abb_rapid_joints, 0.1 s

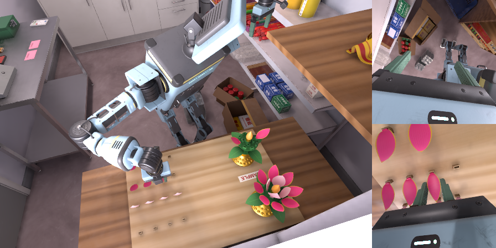R joints 123 88 -93 119 -89 91 -123, 386 -450 46, 0 0 -100, 43 90 0, 30. L joints 64 129 11 123 148 -107 33, 213 362 341, 0 0 -100, 0 -100 0, 110. Torso joints 392. Base. Camera 737 -523 890, -49 34 -81, 65 76 -7
T_ROB_R: MoveAbsJ [123.3,88.0,-93.4,119.2,-88.8,91.4,-123.1], vmax, fine, tool0;
T_ROB_R: g_MoveTo 29.9;
T_ROB_L: MoveAbsJ [63.8,129.4,10.6,123.4,147.9,-107.0,33.2], vmax, fine, tool0;
T_ROB_L: g_MoveTo 110.0;
Set_torso [391.8];
Set_base [0.0,0.0,0.0];

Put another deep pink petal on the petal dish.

T_ROB_R: MoveAbsJ [123.6,87.9,-93.0,119.0,-88.4,92.1,-123.2], vmax, fine, tool0;
T_ROB_R: g_MoveTo 27.6;
